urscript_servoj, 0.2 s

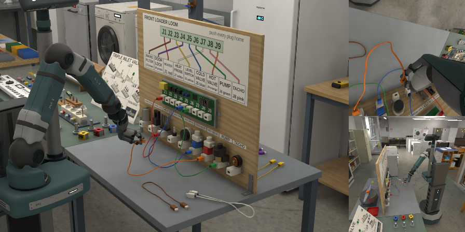R joints -103 26 113 5 -111, -35 571 157, 40 75 -52, -76 -4 -65, 0, tips 6 40 122, 23 54 126, 7 45 63. Torso joints 668. Base. Camera 1567 -770 995, -68 65 -33, 69 72 -1
servoj([-1.7996, 0.4488, 1.9774, 0.0816, -1.9301])
rq_move(255)
set_thumb([0.006, 0.040, 0.122])
set_index([0.023, 0.054, 0.126])
set_middle([0.007, 0.045, 0.063])
set_torso([0.668])
set_base([0.000, 0.000, 0.0000])

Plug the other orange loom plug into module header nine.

servoj([-1.7863, 0.4861, 2.0292, 0.0356, -2.0526])
rq_move(254)
set_thumb([0.017, 0.053, 0.118])
set_index([0.019, 0.036, 0.118])
set_middle([0.007, 0.044, 0.063])
